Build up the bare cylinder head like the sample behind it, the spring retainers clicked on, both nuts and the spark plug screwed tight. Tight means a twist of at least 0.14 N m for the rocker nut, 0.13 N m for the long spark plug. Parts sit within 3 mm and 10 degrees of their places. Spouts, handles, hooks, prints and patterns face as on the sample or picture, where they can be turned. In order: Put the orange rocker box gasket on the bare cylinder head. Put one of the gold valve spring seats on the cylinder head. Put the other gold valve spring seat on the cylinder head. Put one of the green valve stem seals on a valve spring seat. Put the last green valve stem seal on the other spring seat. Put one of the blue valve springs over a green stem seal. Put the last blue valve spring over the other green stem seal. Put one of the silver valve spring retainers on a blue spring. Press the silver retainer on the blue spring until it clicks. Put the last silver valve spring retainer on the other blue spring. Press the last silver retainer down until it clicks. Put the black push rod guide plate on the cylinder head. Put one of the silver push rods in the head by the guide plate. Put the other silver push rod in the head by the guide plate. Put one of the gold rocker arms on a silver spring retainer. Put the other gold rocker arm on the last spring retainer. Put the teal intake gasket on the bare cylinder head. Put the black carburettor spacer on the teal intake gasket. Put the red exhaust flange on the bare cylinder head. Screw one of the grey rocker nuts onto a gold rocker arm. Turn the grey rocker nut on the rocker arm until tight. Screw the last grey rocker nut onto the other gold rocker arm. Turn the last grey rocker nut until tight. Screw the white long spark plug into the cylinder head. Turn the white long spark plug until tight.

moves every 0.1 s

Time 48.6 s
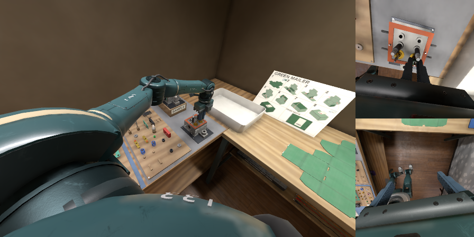C542 R610524248501600501579500438110e599488176 L534624386500600500580500560012e475551344 E538542

L499523500
L499519500
hold
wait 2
L500511500
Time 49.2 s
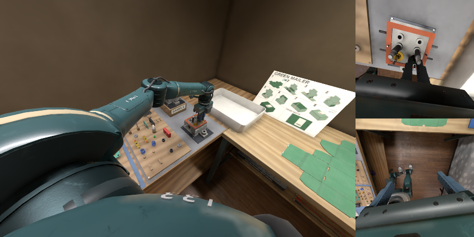C542 R610523248501600501579500438110e599488177 L534627386500600500580500560012e476552343 E538542

L500507500
L500504500
L500502500499501500510
L500501500500500500508
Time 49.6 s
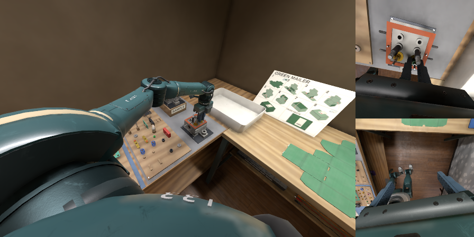C542 R610523247500600501579500438110e599488176 L534627386499600500581501559019e476552343 E538542

L500500500500500500500
L500499500
hold
hold
L500499500
